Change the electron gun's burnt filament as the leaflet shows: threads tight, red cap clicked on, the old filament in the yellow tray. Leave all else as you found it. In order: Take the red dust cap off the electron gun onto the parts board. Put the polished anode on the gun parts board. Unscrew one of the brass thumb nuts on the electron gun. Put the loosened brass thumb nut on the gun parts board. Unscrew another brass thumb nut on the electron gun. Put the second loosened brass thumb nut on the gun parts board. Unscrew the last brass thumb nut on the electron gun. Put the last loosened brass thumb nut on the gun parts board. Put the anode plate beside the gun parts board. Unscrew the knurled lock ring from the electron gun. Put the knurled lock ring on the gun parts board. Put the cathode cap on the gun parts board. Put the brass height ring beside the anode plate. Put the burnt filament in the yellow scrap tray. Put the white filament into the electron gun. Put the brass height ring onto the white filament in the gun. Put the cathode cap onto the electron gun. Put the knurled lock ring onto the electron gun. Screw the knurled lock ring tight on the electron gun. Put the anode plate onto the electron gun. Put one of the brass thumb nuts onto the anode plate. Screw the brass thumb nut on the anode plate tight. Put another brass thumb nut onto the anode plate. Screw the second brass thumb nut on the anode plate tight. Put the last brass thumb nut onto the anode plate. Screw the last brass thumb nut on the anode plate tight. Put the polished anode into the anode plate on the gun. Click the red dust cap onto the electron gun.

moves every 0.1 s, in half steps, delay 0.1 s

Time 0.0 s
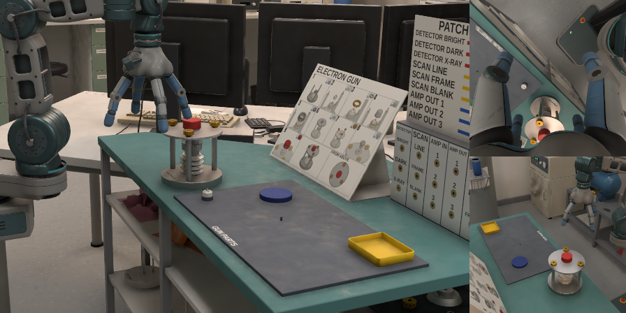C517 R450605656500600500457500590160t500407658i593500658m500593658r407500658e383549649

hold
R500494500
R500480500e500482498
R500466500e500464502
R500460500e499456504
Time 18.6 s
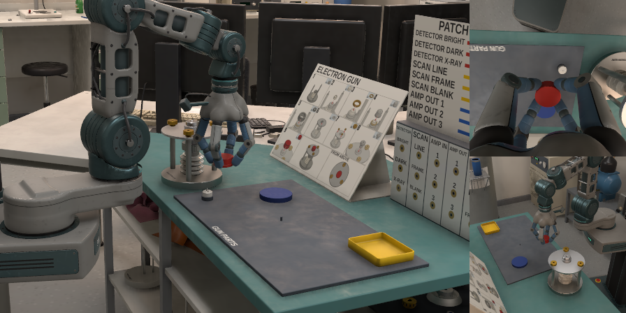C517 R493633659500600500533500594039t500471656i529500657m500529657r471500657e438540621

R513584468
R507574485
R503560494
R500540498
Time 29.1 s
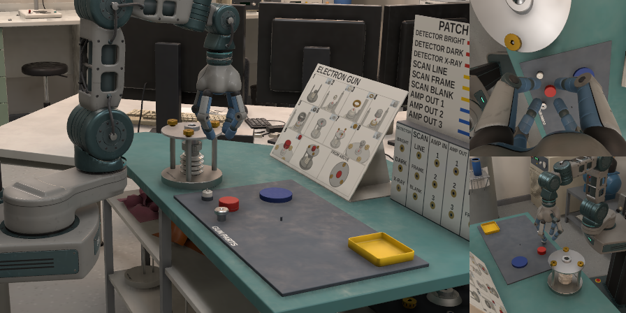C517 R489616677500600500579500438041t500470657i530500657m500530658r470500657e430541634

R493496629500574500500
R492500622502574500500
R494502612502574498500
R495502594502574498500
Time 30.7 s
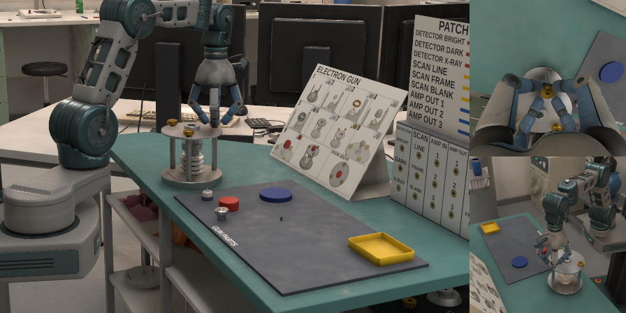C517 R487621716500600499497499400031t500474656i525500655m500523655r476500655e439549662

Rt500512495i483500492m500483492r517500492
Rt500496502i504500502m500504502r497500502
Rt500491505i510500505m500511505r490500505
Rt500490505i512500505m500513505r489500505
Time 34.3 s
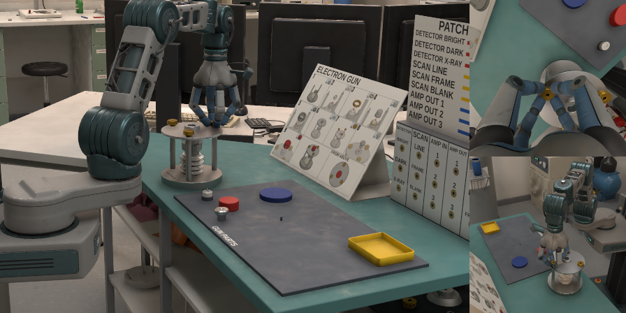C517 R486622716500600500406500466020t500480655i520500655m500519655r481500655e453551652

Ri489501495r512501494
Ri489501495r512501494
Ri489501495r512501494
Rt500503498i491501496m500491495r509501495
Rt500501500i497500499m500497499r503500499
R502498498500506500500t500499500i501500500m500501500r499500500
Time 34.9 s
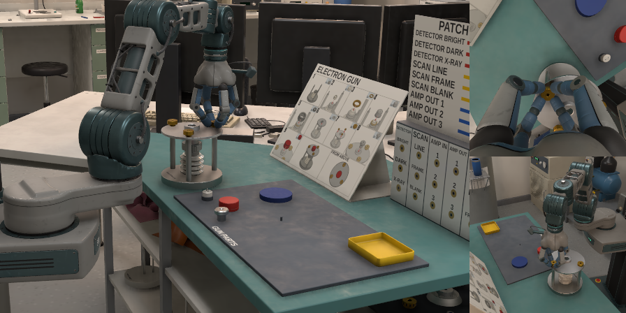C517 R486622716500600500410500456021t500480655i520500655m500520655r480500655e453552652

R502498498500522500500t500497500i503500500m500503500r497500500
R500498500500546500500t500496500i504500500m500503500r497500500
R500500500500576500500t500497500e487492506
R500500500500600500500t500499500
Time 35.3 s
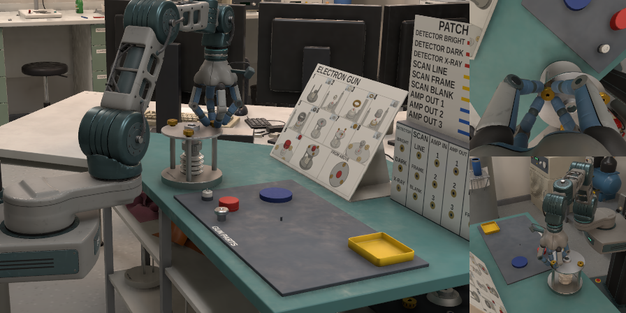C517 R487621716500600500402500478027t500476655i523500655m500523656r477500656e453551652

R498500500500612498500
R500500500500614500500
R500498500500614500500t500498502i502500501m500503501r496500501
R500500500500614500500t500496502i504500501m500505501r495500501
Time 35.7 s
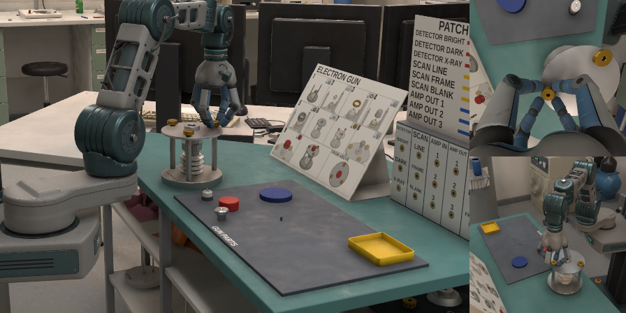C517 R487621716500600500417500555029t500476655i524500656m500524656r476500656e450550653

R500500500500614500500
R500500500500614500500t500497501i503500501
R500500500500614500500i502500501m500502501r498500501
R498500500500614500500
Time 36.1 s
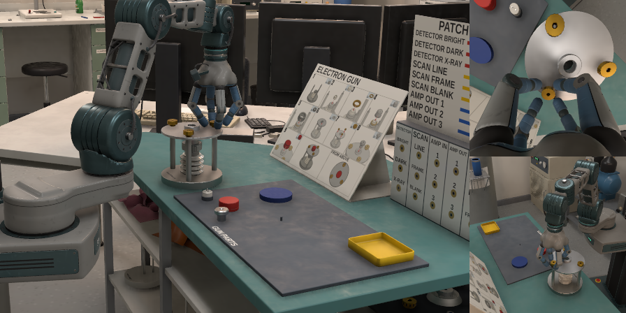C517 R487622716500600500485500599037t500472657i528500657m500528657r472500657e448549655

R500498500500614500500t500499500
R500498500500614500500
R500500500500614500500i501500500
R500500498500614500500
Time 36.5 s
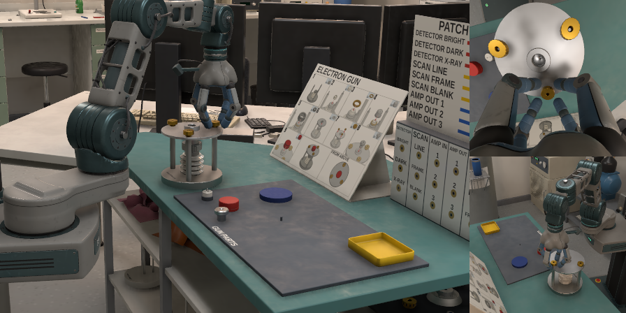C517 R487621716500600500563500577040t500471657i529500657m500529658r471500658e446549657

R500500498500614500500
R500500500500614500500
R500500500500614500500
R500500500502614500500
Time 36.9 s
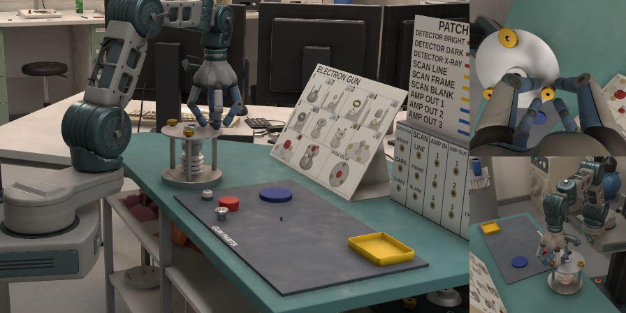C517 R487621716500600500600500505040t500471657i530500657m500529658r471500658e443549658

R500500500502612500500
R500498500500614500500
R500500500500614500500
R500500500500614500500
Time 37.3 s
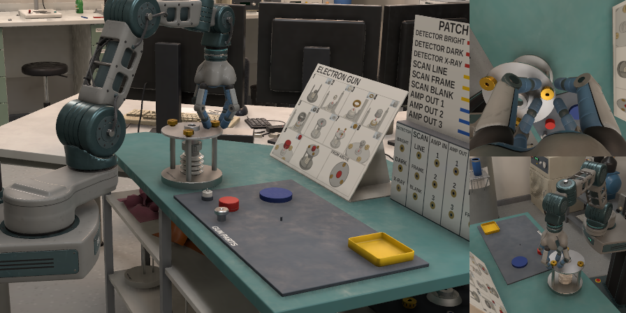C517 R487621716500600500571500429040t500471657i530500657m500529658r471500658e442549660

R500500498500614500500
R500498500500606500500
R498500500500568500500
hold
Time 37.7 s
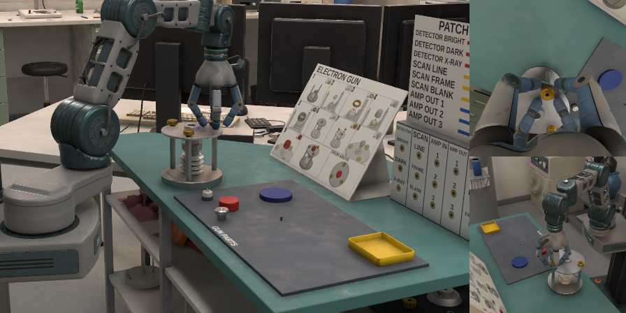C517 R487621716500600500501500400040t500471657i530500657m500529658r471500658e439549661

hold
hold
hold
Rt500511500i488500500m500488500r513500500
R500500500498498500500
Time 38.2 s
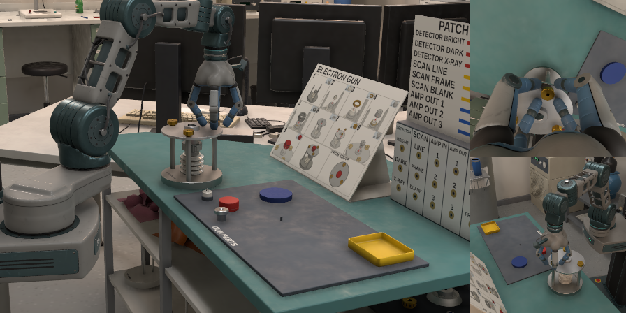C517 R486622716500600500497500400039t500471657i529500657m500529658r471500658e439549662

R500500500500494500500t500512500i488500500m500488500
R500500500500488500500t500499500i495500500r501500499
R502500498500476500500t500504498i493500497m500492496r508500496
R502502500500462500500t500509495i487500493m500486492r516500492
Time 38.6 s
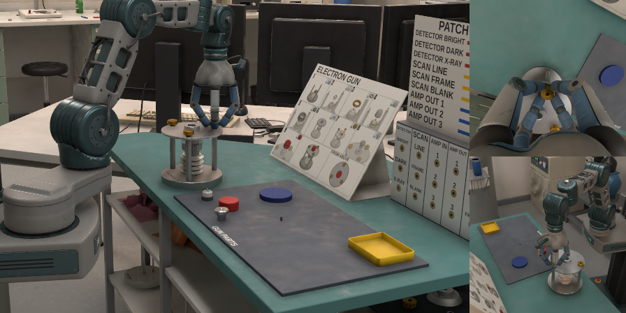C517 R487621716500600500503500400024t500478658i521500659m500521659r478500659e439549662

R500500500500432500500t500512494i484500491m500484490r519500490
R500500500500402500500t500510495i487500493m500486492r517500492
R500498500500388500500t500510495i485500492m500484492r518500491e505498495
R500498500500386500500t500511495i484500491m500482491r519500490
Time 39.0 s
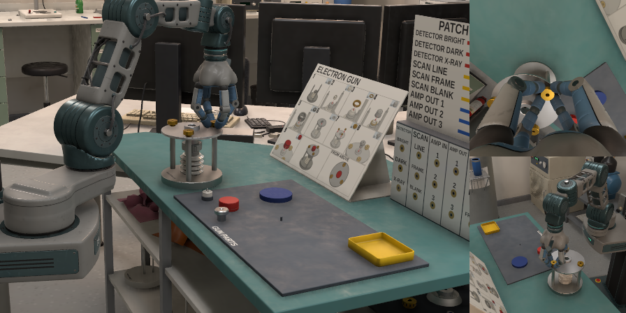C517 R487622716500600500556500417021t500480657i520500657m500520657r480500658e440549661

R500498500500386500500i483500491r520500490
R500498498500386500500
R500498500500386500500
R500498500500386500500
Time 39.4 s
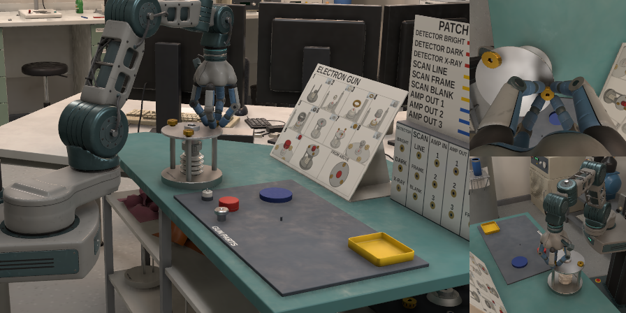C517 R487622716500600500599499485021t500480657i520500657m500520657r480500658e442548659

R500498498500386502500
R500498498500386502500
R500498498500386500500
R500498498500386500500
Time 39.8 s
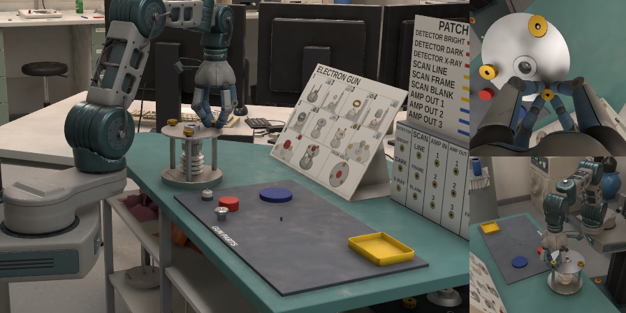C517 R487622716500600500577500563021t500480657i520500657m500520657r480500658e445549657

R500498498500386500500
R500498498500386502500
R500498498500386500500
R500498498500386500500
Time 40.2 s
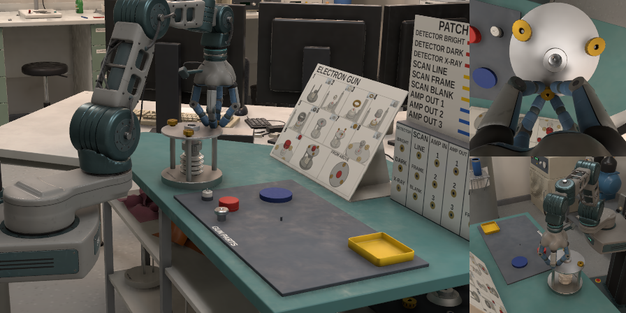C517 R486622716500600500505500600021t500480657i520500657m500520657r480500658e447549655

R500498498500386500500
R502498498500386500500
R502498498500386500500
R502498498500386500500
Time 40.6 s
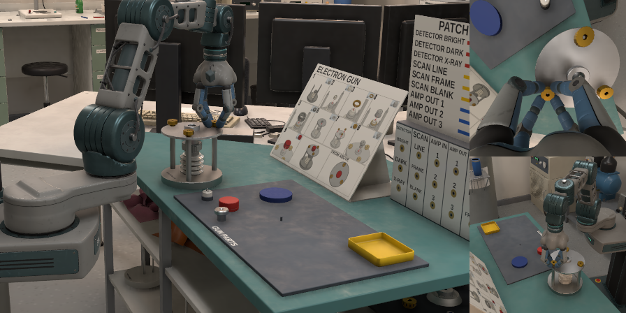C517 R486621716500600500429500571021t500480657i520500657m500520657r480500658e450549654

R502498500500386500500
R500498500500386500500
R500498498500386500500
R502498498500394500500
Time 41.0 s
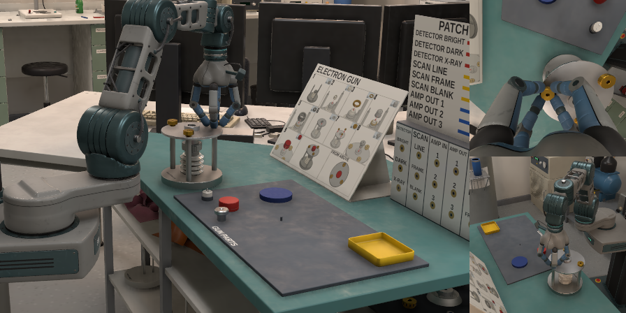C517 R486621716500600500400500495021t500480657i520500657m500520657r480500658e452551653

R502498500500432500500
hold
hold
hold
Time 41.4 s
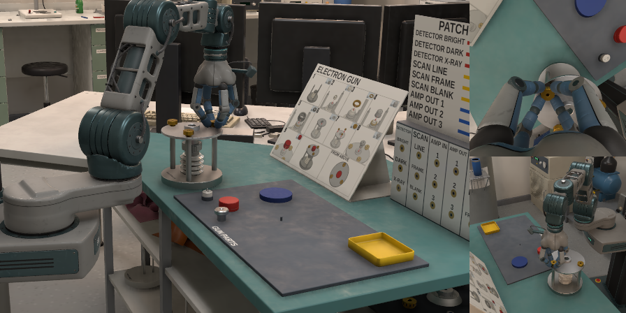C517 R486621716500600500410500456021t500480657i520500657m500520657r480500658e453551652

Rt500506498i491500496m500491496r510500496
R502498498500506500500t500499500i501500500m500501500r501500500
R500498498500522500500t500498500i502500500m500502500r498500500
R500500500500546500500t500496500i504500500m500504500r496500500
R500500500500578500500t500493500i507500500m500507500r493500499
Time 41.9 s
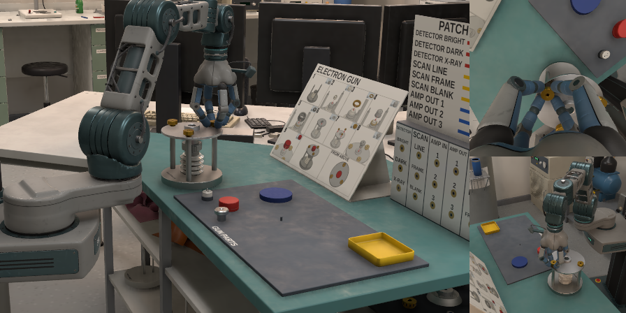C517 R487621716500600500406500466025t500478657i521500657m500522658r478500659e453551652

R500500500500602500500t500494500i506500500r493500499
R500500500500612500500m500504499r496500499
R500500500500612500500
R500500500500614500500
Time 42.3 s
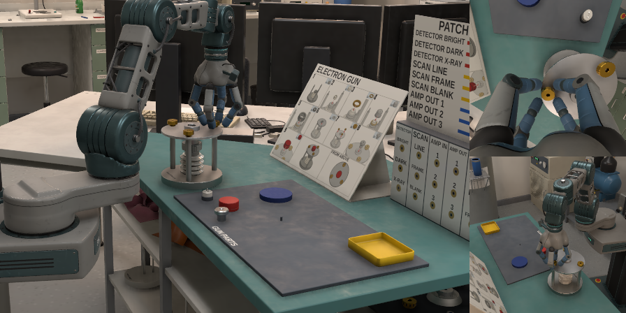C517 R487621716500600500407500537037t500472657i527500657m500528658r472500657e452550653

R500498500500614500500
R498498500500614500500
R498500500500614500500e482496513
R500500500498614500500
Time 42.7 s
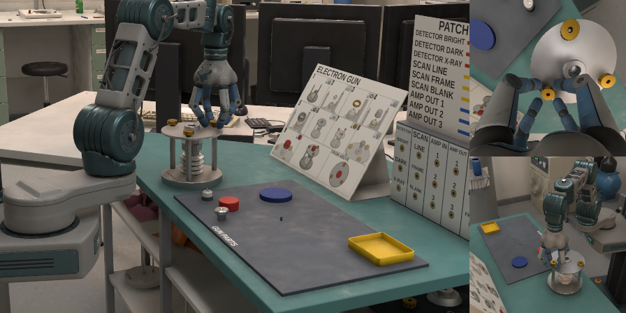C517 R487621716500600500465500594037t500472657i528500657m500528657r472500657e449549654

R500500500498614500500
R502500498500614500500
R500500498500614500500
R498500500500612500500
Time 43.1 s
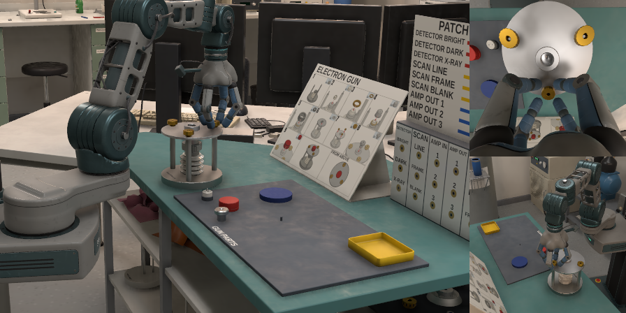C517 R487621716500600500546500589037t500472657i528500657m500528657r472500657e446549656

R500500502500614500500
R502500500500614500500
R500498498500614500500
R498498500500614500500
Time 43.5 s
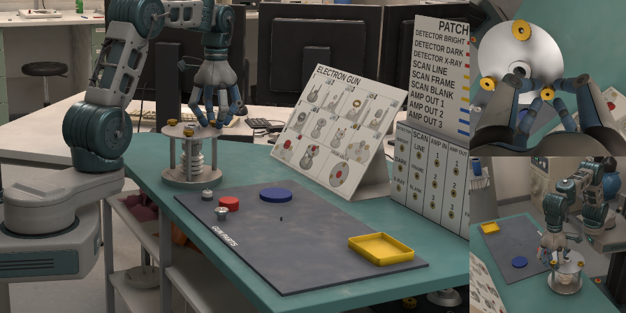C517 R487621716500600500597500526037t500472657i528500657m500528657r472500657e444549658

R500500500500614500500
R500500500500614498500
R500500500500614498500
R498498500500614500500
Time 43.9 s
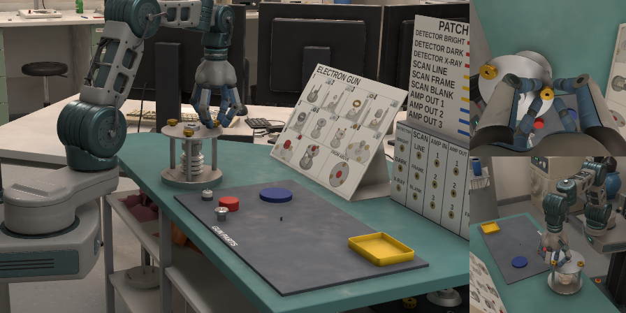C517 R487621716500600500584500445037t500472657i528500657m500528657r472500657e442549660

R500500500500614500500
R502500500500612500500
R500500500500606500500
R500500498500568500500
